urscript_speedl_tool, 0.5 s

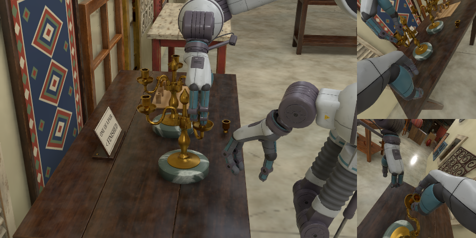R 66 500 1085, 2 100 -4, -15 -4 -99, 13, tips 21 37 153, 30 77 156, 6 64 151. L 194 604 975, 1 100 0, 81 -1 -59, 50, tips 21 -23 153, 30 -93 154, 6 -93 154. Camera 741, 0 43 90, 100 -1 0

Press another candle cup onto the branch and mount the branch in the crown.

speedl(in_tool([0.000, 0.000, -0.030, 0.01, -0.01, -0.02]), a=5) # right
rq_move(221) # right
set_thumb([-0.006, -0.045, 0.012]) # right
set_index([0.002, 0.048, 0.017]) # right
set_middle([0.000, 0.003, 0.000]) # right
speedl(in_tool([0.000, 0.000, 0.000, 0.00, 0.00, 0.00]), a=5) # left
rq_move(148) # left
set_thumb([0.000, 0.000, 0.000]) # left
set_index([0.000, 0.000, 0.000]) # left
set_middle([0.000, 0.000, 0.000]) # left
